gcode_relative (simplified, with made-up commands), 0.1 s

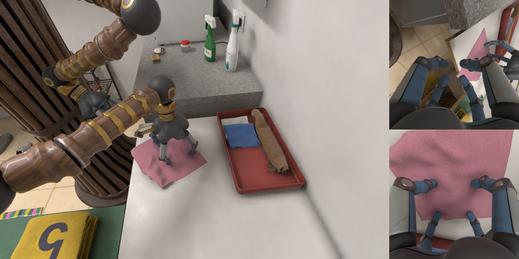R 586 -70 839, 1 0 -100, -1 100 0, 111, tips 0 -66 179, 66 0 179, -1 65 179, -66 1 179. L 326 -48 877, 67 6 -74, 47 75 47, 45, tips 0 32 179, 32 0 179, 0 -32 179, -33 0 179. Base. Camera 834 -444 1419, -26 62 -74, 94 33 -5

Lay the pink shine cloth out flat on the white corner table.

T1 G91 G1 X0.1 Y-0.4 Z0.1 A0.5 B-0.2 C-3.7 S112.3
T1 M100 (middle) -0.1 1.2 -0.7
